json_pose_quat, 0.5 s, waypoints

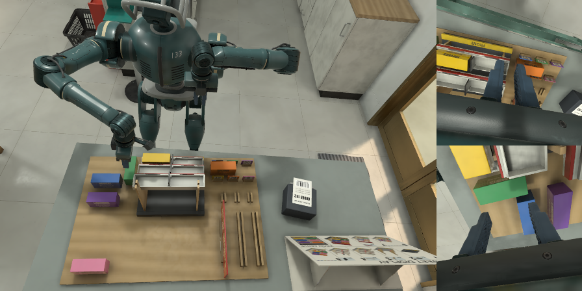R 479 -81 169, 1 -12 -99, 100 9 0, 52. L 300 168 321, 0 -1 -100, -8 100 -1, 16. Base. Camera 982 207 1086, -54 4 -84, -6 99 9
{"right": {"position": [0.479, -0.081, 0.169], "rotation": [0.044, 0.672, 0.738, -0.043], "gripper": 0.052}, "left": {"position": [0.300, 0.168, 0.321], "rotation": [0.003, 0.042, -0.999, 0.004], "gripper": 0.016}, "base": [0.000, 0.000, 0.000]}

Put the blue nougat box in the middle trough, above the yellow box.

{"right": {"position": [0.519, -0.176, 0.088], "rotation": [0.000, 0.673, 0.740, 0.000]}}
